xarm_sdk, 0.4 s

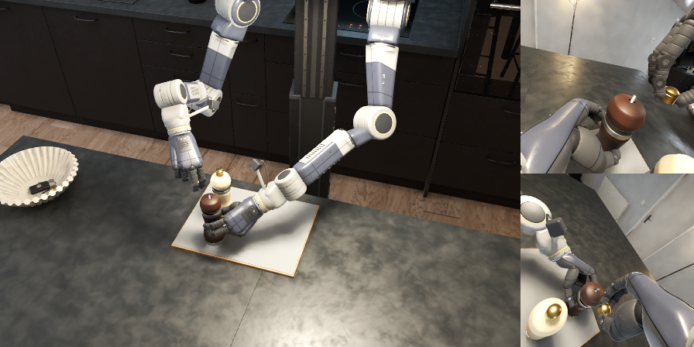R 502 -250 1111, -1 0 -100, 87 49 -1, 13, tips 15 35 123, 24 63 125, 6 62 124, -10 42 56, -22 41 51. L 526 -206 994, -21 -80 -56, -97 25 0, 40, tips 16 -20 124, 23 -75 125, 6 -75 125, -10 -42 56, -22 -42 51. Base. Camera 1462 131 2014, -74 -16 -66, -18 98 -3
right.set_servo_cartesian([501.9, -250.5, 1110.8, -179.7, 0.0, 119.5])
right.set_gripper_position(113)
right.move_thumb(15.3, 34.6, 123.0)
right.move_index(23.7, 62.5, 124.9)
right.move_middle(5.6, 62.2, 124.4)
right.move_ring(-9.8, 41.7, 56.4)
right.move_little(-21.6, 41.4, 51.3)
left.set_servo_cartesian([526.0, -206.4, 993.5, -179.9, -56.0, -104.7])
left.set_gripper_position(354)
left.move_thumb(15.5, -20.0, 124.1)
left.move_index(23.5, -74.7, 125.1)
left.move_middle(6.0, -75.3, 124.7)
left.move_ring(-10.0, -42.1, 56.1)
left.move_little(-22.0, -42.0, 50.7)
base.move(0.0, 0.0, 0.0)

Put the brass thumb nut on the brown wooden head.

right.set_servo_cartesian([525.1, -212.1, 1114.9, -180.2, 0.1, 127.2])
right.set_gripper_position(0)
right.move_thumb(16.3, 42.3, 120.8)
right.move_index(22.9, 57.9, 123.5)
right.move_middle(5.6, 58.3, 123.3)
right.move_ring(-9.9, 41.9, 56.2)
right.move_little(-21.1, 41.0, 51.6)
left.set_servo_cartesian([525.9, -206.1, 992.7, -180.2, -56.0, -104.4])
left.set_gripper_position(226)
left.move_thumb(17.7, -52.6, 113.7)
left.move_index(21.7, -58.6, 121.6)
left.move_middle(6.1, -58.9, 119.9)
left.move_ring(-10.1, -42.3, 56.0)
left.move_little(-21.4, -41.2, 51.0)
